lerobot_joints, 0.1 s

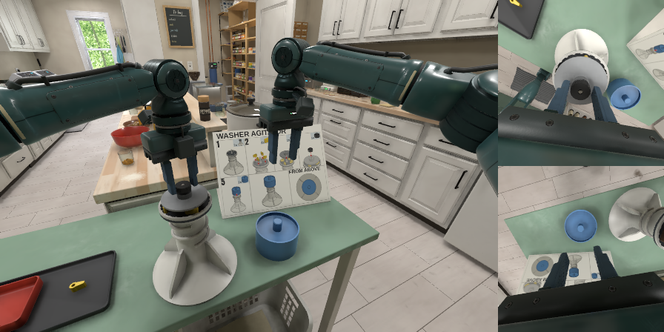R joints 117 33 -101 72 110 -100 29, 534 -213 290, 0 0 -100, -16 99 0, 44. L joints 109 8 -93 64 107 -98 -96, 522 21 257, -1 1 -100, 47 -88 -1, 39. Torso joints 375. Base. Camera 118 -23 501, 86 -22 -47, -25 -97 0
{"right_j1.pos": 116.8, "right_j2.pos": 33.3, "right_j3.pos": -101.2, "right_j4.pos": 72.3, "right_j5.pos": 110.3, "right_j6.pos": -100.2, "right_j7.pos": 29.4, "right_grip.pos": 40, "left_j1.pos": 108.9, "left_j2.pos": 8.5, "left_j3.pos": -93.3, "left_j4.pos": 64.1, "left_j5.pos": 107.2, "left_j6.pos": -98.3, "left_j7.pos": -95.8, "left_grip.pos": 36, "t1.pos": 374.7, "forward.pos": 0.0, "left.pos": 0.0, "turn_left.pos": 0.0}

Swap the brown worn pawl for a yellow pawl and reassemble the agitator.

{"right_j1.pos": 116.8, "right_j2.pos": 33.2, "right_j3.pos": -101.2, "right_j4.pos": 72.3, "right_j5.pos": 110.3, "right_j6.pos": -100.2, "right_j7.pos": 29.4, "right_grip.pos": 40, "left_j1.pos": 108.9, "left_j2.pos": 8.4, "left_j3.pos": -93.3, "left_j4.pos": 64.0, "left_j5.pos": 107.3, "left_j6.pos": -98.3, "left_j7.pos": -95.8, "left_grip.pos": 0, "t1.pos": 374.7, "forward.pos": -0.1, "left.pos": 0.2, "turn_left.pos": 0.0}
